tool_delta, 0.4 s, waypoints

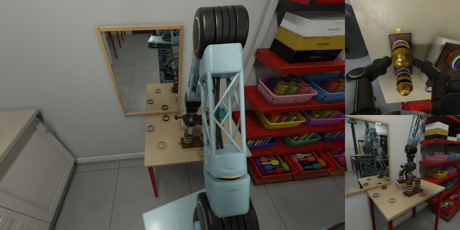R 113 803 653, 1 100 5, 2 -5 100, 47, tips 0 -37 176, 30 125 157, 0 34 177, -30 125 157. Base. Camera 956, 0 71 71, 100 0 0

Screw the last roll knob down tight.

R499502500500506395501t500499500i500501500m500500500r500501500 B500500500
